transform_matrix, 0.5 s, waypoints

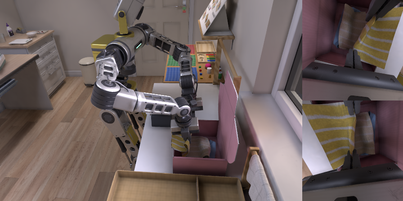R 426 -317 122, 13 18 -98, 97 17 16, 3. L 433 -208 130, 20 -21 -96, -97 -17 -16, 2. Base. Camera 517 -1031 810, -27 79 -55, 96 29 -6
right matrix: -0.195 0.972 0.128 0.426 0.969 0.170 0.180 -0.317 0.153 0.159 -0.975 0.122; gripper: 0.003
left matrix: 0.127 -0.972 0.198 0.433 -0.962 -0.169 -0.214 -0.208 0.242 -0.163 -0.957 0.130; gripper: 0.002
base: 0.000 0.000 0.000

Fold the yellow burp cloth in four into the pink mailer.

right matrix: -0.194 0.968 0.158 0.456 0.968 0.164 0.188 -0.312 0.156 0.190 -0.969 0.102; gripper: 0.000
left matrix: 0.118 -0.966 0.229 0.463 -0.964 -0.166 -0.206 -0.202 0.237 -0.196 -0.952 0.104; gripper: 0.001
